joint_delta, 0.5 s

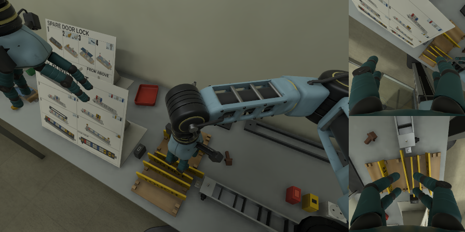R joints 82 32 -86 129 -98 97 139, 321 -62 157, 4 -5 -100, -73 68 -6, 25, tips 19 -21 130, 19 20 130, -19 20 130, -19 -20 130. L joints 118 55 -90 109 -67 106 -33, 411 218 351, 0 0 -100, 0 -100 0, 112, tips 19 66 131, 19 -66 131, -19 -66 131, -19 66 131. Torso joints 704. Base. Head -7 52. Camera 128 -8 597, 61 -7 -79, -12 -99 0

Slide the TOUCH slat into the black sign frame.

R461298408388412449497508t500497501i500505501m500505501r500496501 L500499500500500500501500 B500500500
